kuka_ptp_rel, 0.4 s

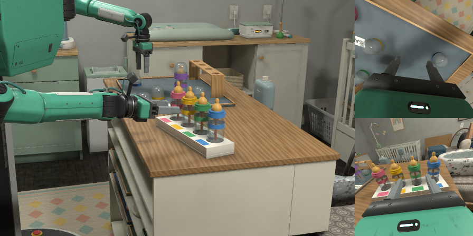R joints 60 39 -93 110 -34 -27 -81, 604 11 974, 67 73 -14, 74 -67 0, 64. L joints 94 122 -107 122 -100 80 -131, 238 617 951, 0 1 -100, -75 67 1, 72. Torso joints 690. Base. Camera 1116 -1316 1385, -33 90 -30, 94 35 1

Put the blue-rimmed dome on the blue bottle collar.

R: PTP_REL {A1 0.08, A2 0.01, A3 -0.01, A4 -0.02, A5 0.08, A6 0.04, A7 0.02}
L: PTP_REL {A1 0.07, A2 6.11, A3 -0.86, A4 -8.53, A5 1.04, A6 -2.05, A7 -6.43}
